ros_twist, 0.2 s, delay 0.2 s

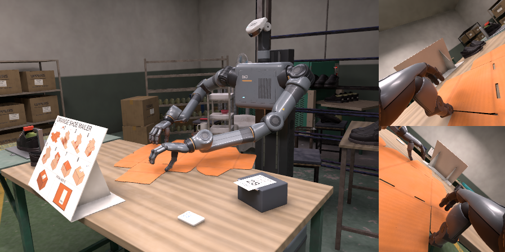R 430 -442 802, 33 2 -94, 94 9 33, 72, tips 18 -2 123, 27 87 125, 6 87 125, -16 87 121. L 735 -138 820, 50 -34 -80, -67 43 -61, 64, tips 16 -7 124, 27 -87 125, 6 -87 125, -16 -87 121. Base. Camera 1584 753 1239, -75 -63 -21, -64 77 -4

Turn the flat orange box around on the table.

right_twist: {linear: {x: -0.018, y: 0.015, z: -0.002}, angular: {x: 0.01, y: 0.02, z: 0.03}}
right_gripper: {position: 0.064}
right_thumb: {thumb_x: 0.000, thumb_y: 0.008, thumb_z: -0.002}
right_index: {index_x: 0.000, index_y: 0.000, index_z: 0.000}
right_middle: {middle_x: 0.000, middle_y: 0.000, middle_z: 0.000}
right_ring: {ring_x: 0.000, ring_y: 0.000, ring_z: 0.000}
left_twist: {linear: {x: 0.003, y: -0.004, z: -0.002}, angular: {x: 0.00, y: 0.00, z: 0.00}}
left_gripper: {position: 0.068}
left_thumb: {thumb_x: 0.000, thumb_y: 0.000, thumb_z: 0.000}
left_index: {index_x: 0.000, index_y: 0.000, index_z: 0.000}
left_middle: {middle_x: 0.000, middle_y: 0.000, middle_z: 0.000}
left_ring: {ring_x: 0.000, ring_y: 0.000, ring_z: 0.000}
cmd_vel: {linear: {x: 0.000, y: 0.000}, angular: {z: 0.00}}
